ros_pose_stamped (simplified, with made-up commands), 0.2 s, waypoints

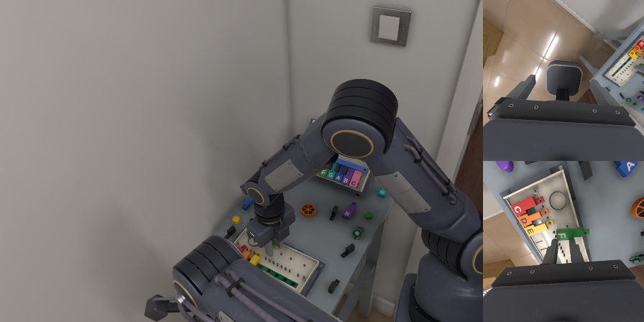R 425 -302 55, -1 0 -100, -67 -74 0, 22. L 444 39 264, 0 0 -100, 0 -100 0, 110. Base. Camera 324 285 901, 18 -71 -68, -98 -13 -12
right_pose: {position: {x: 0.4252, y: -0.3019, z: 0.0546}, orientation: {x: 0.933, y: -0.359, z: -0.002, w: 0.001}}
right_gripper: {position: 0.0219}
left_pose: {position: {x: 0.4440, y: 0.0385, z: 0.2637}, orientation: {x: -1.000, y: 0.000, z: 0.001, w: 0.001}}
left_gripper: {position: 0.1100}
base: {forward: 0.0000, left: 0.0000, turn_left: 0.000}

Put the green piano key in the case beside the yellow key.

right_pose: {position: {x: 0.4470, y: -0.2584, z: 0.0519}, orientation: {x: 0.966, y: -0.259, z: -0.003, w: 0.001}}
right_gripper: {position: 0.0120}
left_pose: {position: {x: 0.4440, y: 0.0388, z: 0.2638}, orientation: {x: -1.000, y: 0.000, z: 0.000, w: 0.000}}
